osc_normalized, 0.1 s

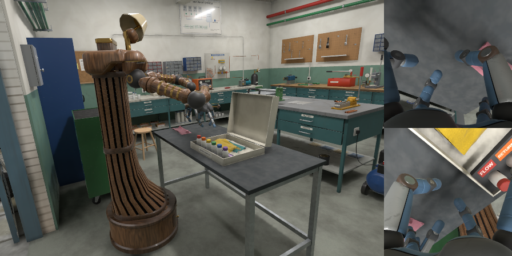R 577 -92 149, 2 0 -100, -98 -21 -2, 44, tips 0 -32 179, 146 0 157, 0 32 179, -143 0 161. L 510 104 152, 3 0 -100, -99 -15 -3, 44, tips 0 32 179, 145 0 159, 0 -32 179, -140 0 163. Base. Camera 203 -1811 590, 14 96 -26, 99 -16 -5

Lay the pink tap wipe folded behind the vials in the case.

[-0.062, 0.122, -0.015, 0.000, 0.000, 0.000, 0.55, 0.000, 0.000, 0.000, 0.000, 0.000, 0.000, 0.000, 0.000, 0.000, 0.000, 0.000, 0.000, -0.060, 0.126, -0.021, 0.000, 0.000, 0.000, 0.54, 0.000, 0.000, 0.000, 0.000, 0.000, 0.000, 0.000, 0.000, 0.000, 0.000, 0.000, 0.000, 0.000, 0.000, 0.000]
